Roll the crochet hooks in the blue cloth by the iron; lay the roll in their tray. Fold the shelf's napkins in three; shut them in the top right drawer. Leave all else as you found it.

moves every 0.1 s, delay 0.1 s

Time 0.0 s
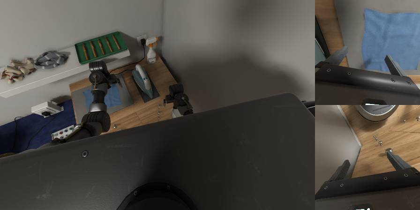C567 R528693335500600500403500477110e559640264 L416670357500600500403500476110e427623280 E487567

hold
E510493
E535477
E569455
E599435
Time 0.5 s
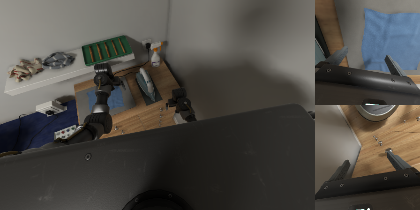C562 R539694330500600500401500489110e562641255 L431671364500600500401500488110e433624287 E494562

E614425
E610429
E586444
hold
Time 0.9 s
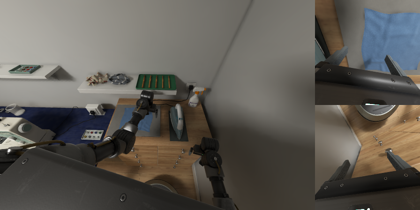C545 R578699297500600500406500535110e565647220 L496677377500600500406500534110e463630307 E520545

hold
hold
hold
hold
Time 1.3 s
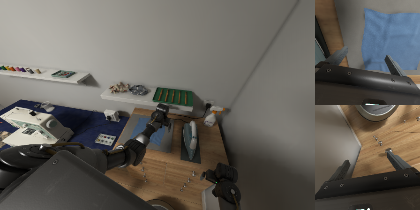C542 R583700290500600500409500542110e564648214 L508678376500600500409500541110e469631309 E525542

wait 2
E504500
E522501
E552503
E586505
E615506
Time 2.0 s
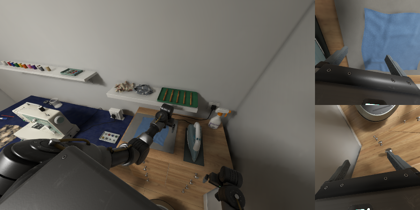C542 R587700283500600500413500550110e562648209 L520678374500600500413500549110e476631311 E530542

E631507
E635507
E623507
E598505
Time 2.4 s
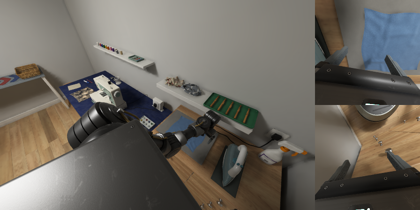C544 R602700224500600500456500590110e540647178 L598677338500600500455500589110e526630310 E564544

E562504
hold
hold
hold
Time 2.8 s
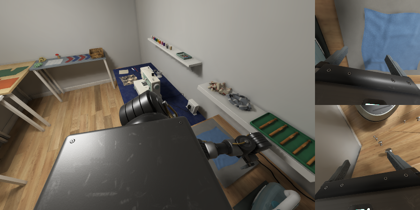C545 R597699197500600500482500598110e524647169 L623677307500600500481500598110e546630300 E579545

hold
hold
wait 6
Le504498497
hold
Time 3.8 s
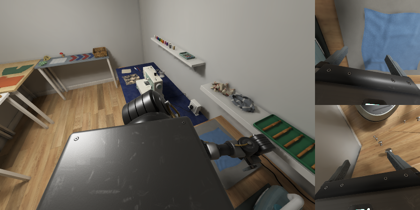C545 R596699196500600500483500598110e524647168 L624677306500600500482500598110e547630300 E580545

Le506495498
hold
hold
Re497500505
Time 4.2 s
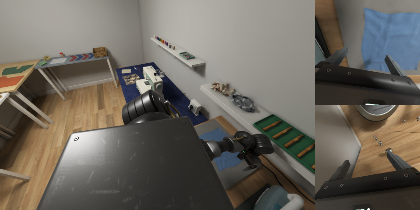C545 R596699196500600500483500598110e524647168 L624677306500600500482500598110e549628299 E580545

hold
Re497500508
hold
Re500500509
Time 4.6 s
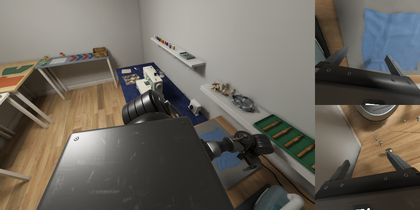C545 R597699196500600500483500598110e523647171 L624677306500600500482500598110e549628299 E580545

R500498500 L499499500e503498500
R498491500e499499511 L497496500
R497481500 L494492500
R496471500 L489488500
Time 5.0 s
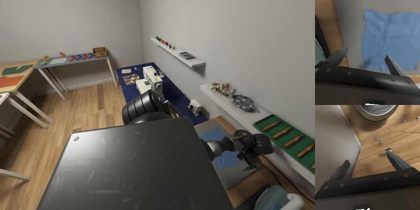C545 R596697196500600500483500598110e522646175 L623676306500600500482500598110e549628298 E580545

R496466500 L486484501
R497475500 L485484501
L490490501
hold
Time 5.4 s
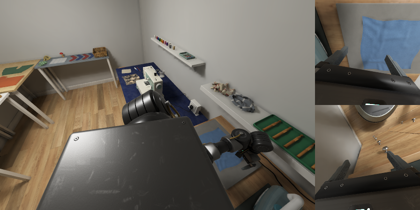C545 R595686196500600500483500598110e522646180 L618670307500600500482500598110e546631293 E580545

L500500500
hold
hold
hold
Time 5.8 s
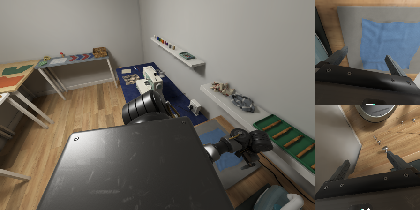C545 R595686196500600500483500598110e521646180 L617669307500600500482500598110e546630293 E580545

R504497500501499497500 L499498503501499497500
R509494501503498493500 L498496506502499494500
R513489502504498489500 L495493508504498491500
R515486504505497487500 L494490510505497488500
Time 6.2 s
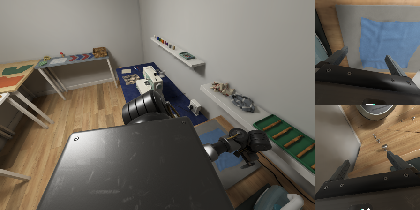C545 R597684196507600503481499598110e520646180 L617668309506600502481499598110e542633293 E580545

R517482505505497486500 L493489511505497487500
R518479506505497485500 L492488511505497487500
R518477506505497485500 L491487511504497487500
R518476507505496486500 L490486511504497488500
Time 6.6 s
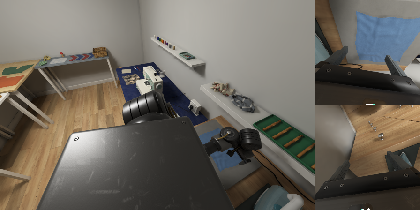C545 R604678198524597509477496597110e519646180 L615664312522597509476496597110e535637294 E580545

R517473507504497486500 L488484510503497489500
R516470508504497486500 L487483510503497489500
R515467508504497486500 L486482510503497489500
R515464509504498486500e501500501 L484482510503497489500
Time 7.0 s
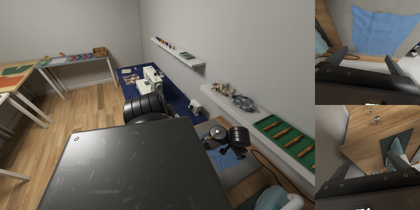C545 R612665202544588518471495595110e517645185 L609656317539591516471496596110e523642294 E580545

R515460510503498485500e503501494 L483481509502497489500
R515457510503497486500e506501495 L482479508502497490500
R514455510504497486500e508500500 L481477508503497490500
R514453510504498486500e512500498 L479477508503497490500
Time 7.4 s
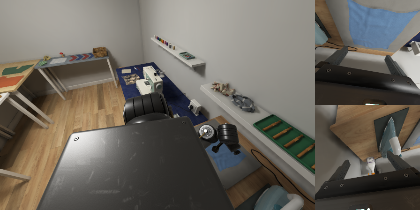C545 R617650205559578523467497594110e519646183 L603649321551584520467498594110e516644291 E580545

R513451512504498486500e515499501 L479477508503498489500
R511452512503498487500e517498505 L479477507502498490500
R509459510503498489500e517498501 L482480506502498492500e483502490
R507469507502498492500e516499492 L486485504502498494500e483503503
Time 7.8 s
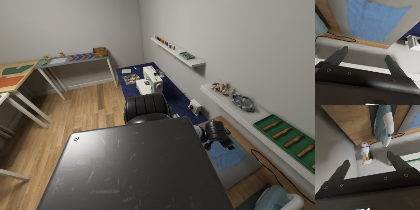C545 R623627210573562529463499593110e527645184 L593638324563574525463500593110e506645283 E580545

R504483504 L493491503e488502508
hold
hold
hold
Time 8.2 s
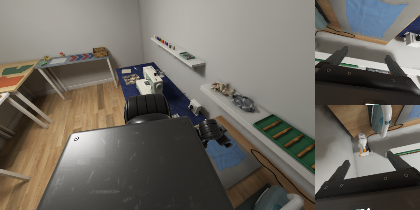C545 R624621212575558531462500592110e529645182 L590635325565571527462500592110e503646285 E580545

hold
B500500502
B500500508
B500500516
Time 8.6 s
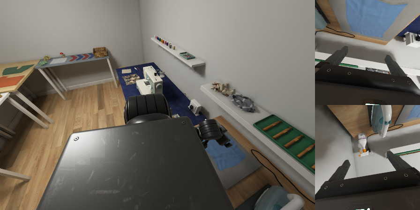C545 R624622212575558531462500592110e529645182 L590635325565571527462500592110e503646286 E580545

B500500525
L499500501 B500500533
R499499501 L499500501 B500500541
B500500548
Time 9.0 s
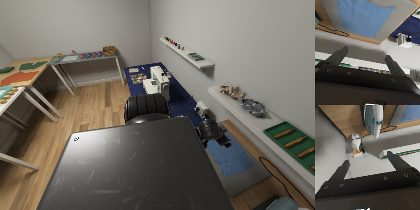C545 R624622212575558531462500592110e528645182 L590635325565571527462500592110e504646285 E580545

R500500501 L499500501 B500500555
B500500561
R500500501 B500500566
B500500571
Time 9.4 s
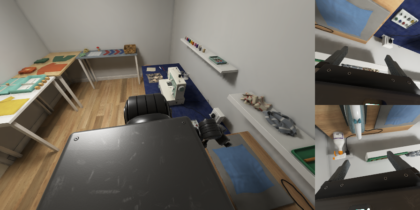C545 R624622212575558531462500592110e529645182 L590635325565571527462500592110e503646285 E580545

L499500500500499500500 B500500575
B500500577
B500500581
B500500581
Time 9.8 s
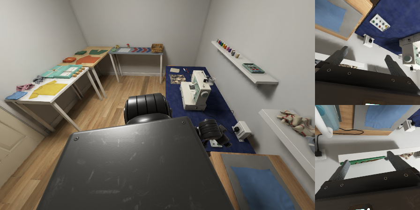C545 R624621212575558531462500592110e529645181 L590635325565571528461500592110e503646286 E580545

B500500583
B500500582
B500500581
B500500579
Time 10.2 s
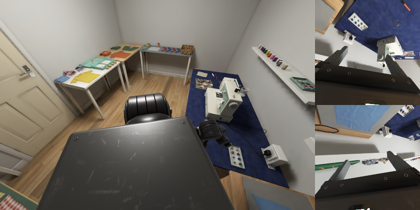C545 R624622212575558531462500592110e528645180 L590635325565571528461500592110e505646285 E580545

B500500575
B500500572
B500500567
B500500562
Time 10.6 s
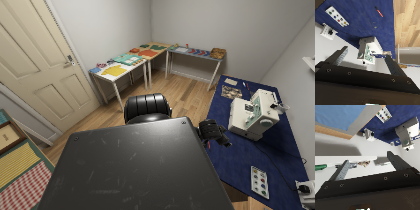C545 R624621212575558531462500592110e528645180 L590635325565571528461500592110e504646285 E580545

B500500556
B500500549
B500500541
L501500499 B500500534
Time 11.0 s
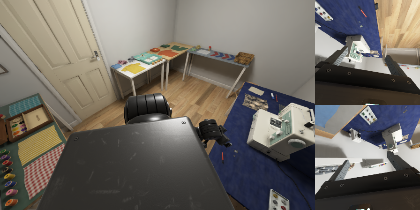C545 R624621212575558531462500592110e529645181 L590635325565571528461500592110e504646285 E580545

R500500499 B500500526
B500500518
R500500498 L501499499500501500500 B500500509
B504500503
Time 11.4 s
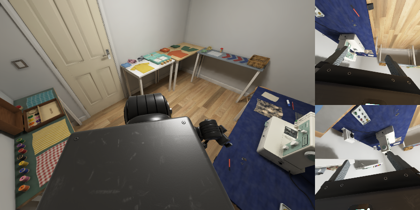C545 R624621212575558531462500592110e529645181 L590635325565571528461500592110e503646286 E580545

L500500499 B515500500
B531500499
R505502501500500500500 B544500499
B552500499
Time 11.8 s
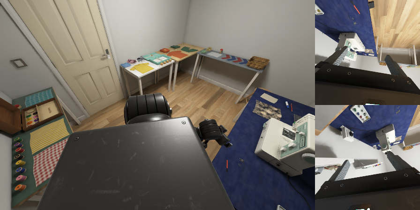C545 R625621212576557531462500592110e531645183 L591634325566570527462500592110e505646286 E580545

B554500500
B549500500
B539500500
B526500500
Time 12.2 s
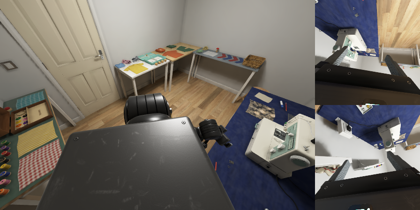C545 R624622212575558531462500592110e527645182 L589635325565571527462500592110e502646285 E580545

B510500499
R496498500 B501500494
B499500484
B499500472
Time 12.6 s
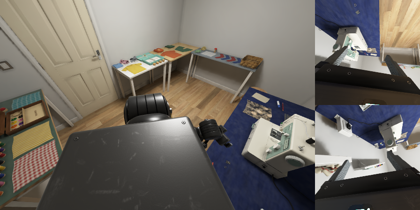C545 R624621212576557531462500592110e530645182 L590635325565571527462500592110e504646285 E580545

R502501498 L503500499 B500500461
B500500451
L502500499 B500500443
B500500437
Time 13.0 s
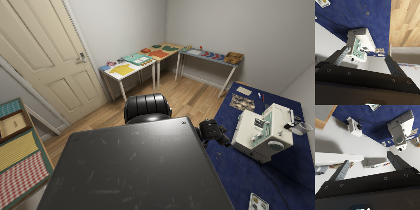C545 R624622211576557531462500592110e529645183 L590635325565571527462500592110e502646286 E580545

B500500431
R499500499 B500500426
R500500499500501500500 L501500499 B500500423
B500500422
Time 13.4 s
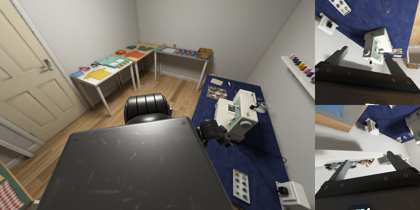C545 R624621211576557531462500592110e530645184 L590635325565571527462500592110e502646286 E580545

B500500421
B500500424
R499500500 B500500427
B500500432
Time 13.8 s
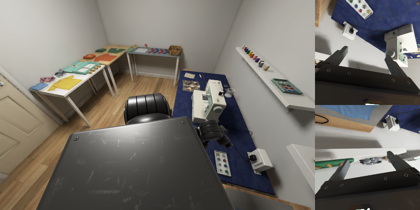C545 R624621211576557531462500593110e529645181 L590635325565571527462500592110e504646286 E580545

B500500438
B500500445
B500500455
L499500501 B500500464
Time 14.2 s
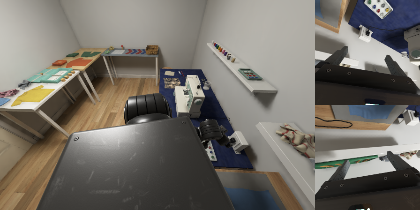C545 R624622211576557531462500593110e530645182 L590635325565571527462500592110e502646286 E580545

R500499501 B500500474
L499500501 B500500486
R500500502500499500500 L499500501
hold
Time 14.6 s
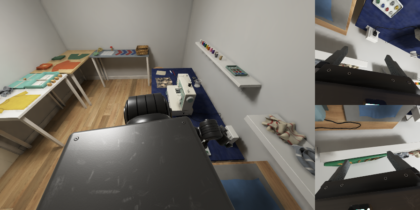C545 R624621212576557531462500593110e529645181 L590635325565571527462500592110e503646286 E580545

L499500501
hold
hold
hold
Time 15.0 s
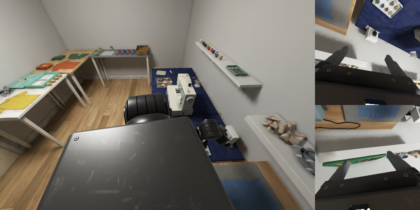C545 R624621212576557532462500592110e529645182 L590635325565571527462500592110e503646285 E580545

hold
hold
E496500
E480500
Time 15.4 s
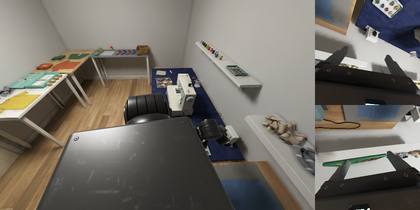C545 R624621212576557532461500592110e529645182 L590635325565571527462500592110e503646285 E580545

E454500
E422500
E392500
E367500
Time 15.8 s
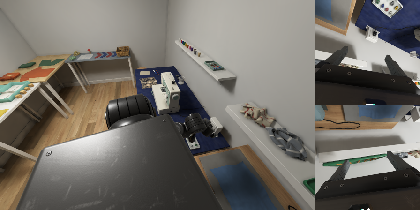C545 R625621239567557547443500582110e538645190 L567635342558571541443500582110e491646285 E568545

E350500
E343500
E344500
E354500
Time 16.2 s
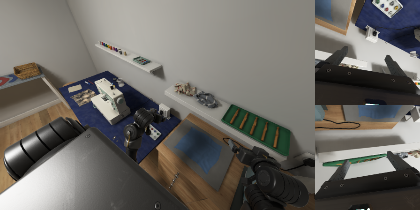C545 R588621320519557580403500523110e555645226 L476635360516571569403500524110e457646266 E526545

E372500
E398500
E431500
hold
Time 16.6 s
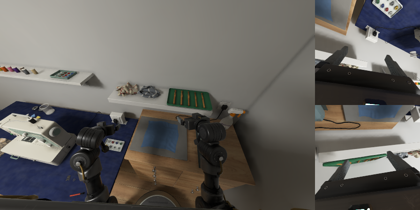C545 R539621350482557580402500478110e551645251 L421635336485571569402500479110e445646244 E500545

hold
hold
hold
hold
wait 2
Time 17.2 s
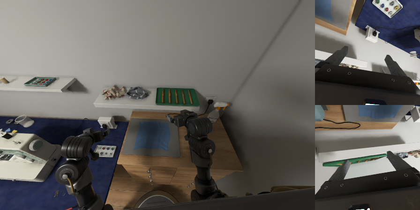C545 R528621353475557578405500470110e549645255 L412635329479571567405500470110e444646239 E495545

R500499500
R497496503502499500500
R491488507505497499500
R484479512509495498500e507498516
R477470517513493497500e512497524
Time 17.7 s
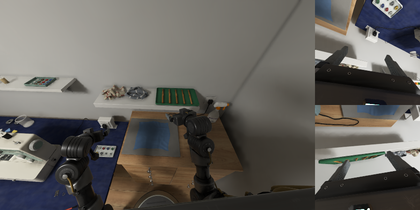C545 R525617356473552581406504466110e550644259 L412635329479571567405500470110e444646239 E495545

R470461520517490496500e512494530
R461452519520487495500e512491535
R454447515523485494500e514488539
R447443510525483493500e516485543
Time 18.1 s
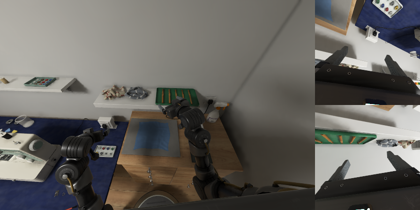C545 R510598364462531587414521454110e555641273 L412635329479571567405500470110e444646239 E495545

R442442504527482492500e519480547
R439445497529480491500e523475550
R438451489530478489500e526470552
R440460481529477488500e528464552
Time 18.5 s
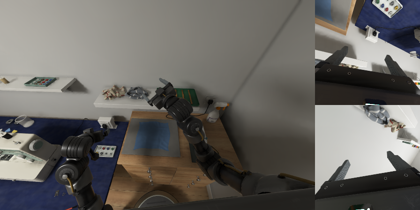C545 R485575363441504580433552448110e563631294 L412635329479571567405500470110e444646239 E495545

R443471476528477486500e530457551
R450485474527477484500e531452548
R459498475525477483500e532448544
R470511479522477481500e533444539
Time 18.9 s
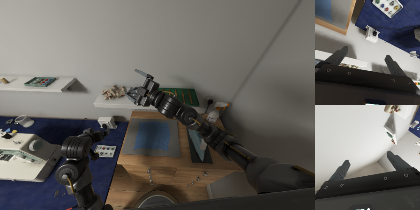C545 R464568353418493556464583457110e575612313 L412635329479571567405500470110e444646239 E495545

R482521485520479480500e533440534
R495528492517481480500e533439527
R507532499514483480500e532440521
R518533506511486480500e531441515
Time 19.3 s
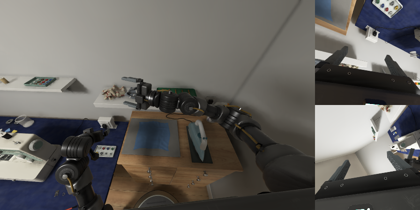C545 R460578350405507532499597475110e588588325 L412635329479571567405500470110e444646239 E495545

R527532512509488480500e529445509
R534528517507490481500e528448504
R539524518504493483500e526453500
R540519518502495485500e524458497
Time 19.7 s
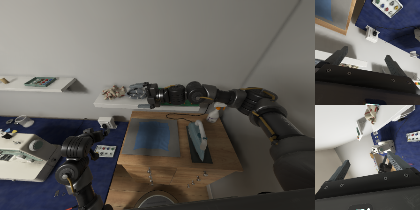C545 R474590356407530520528595487110e600567327 L412635329479571567405500470110e444646239 E495545

R540514517501497488500e521463495
R537510515501498490500e518467494
R532507513500499491500e514476494
R526504510500499493500e511481495
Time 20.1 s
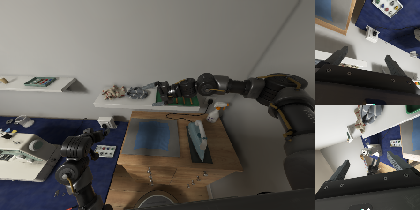C545 R489595363412544518542590489110e607554325 L412635329479571567405500470110e444646239 E495545

R518503507500499495500e508487497
R510502504e504492498
R504501502
hold
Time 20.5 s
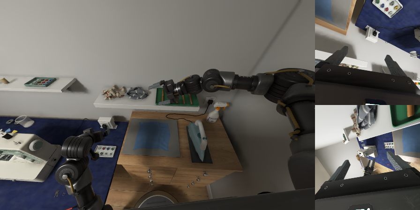C545 R495596365414547517546588490110e610550323 L412635329479571567405500470110e444646239 E495545

hold
hold
R501500499500500497497
R503501500501500493492
R505502501502500489500
